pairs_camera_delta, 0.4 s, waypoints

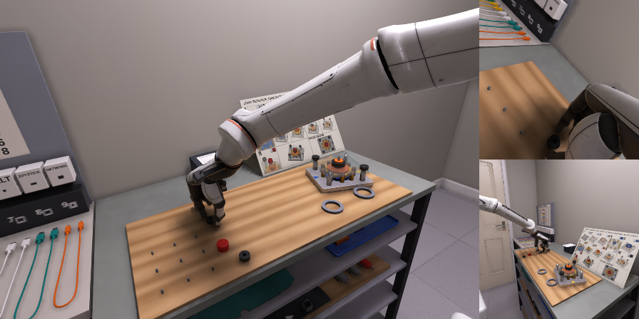R -82 156 693, 8 90 42, -71 -24 66, 20, tips 21 37 177, 21 96 178, 9 62 105, -14 57 94, -30 55 85. Base. Camera 1257, -8 -91 -42

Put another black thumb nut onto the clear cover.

position x=+0 y=+2 z=+1 rotation rx=+0.1 ry=+0.0 rz=+0.0 grip=-13 thumb thumb_x=+0 thumb_y=+11 thumb_z=+0 index index_x=+1 index_y=-13 index_z=+0 middle middle_x=+0 middle_y=+0 middle_z=+0 little little_x=+0 little_y=+0 little_z=-1 | base forward=+0 left=+0 turn_left=+0.0
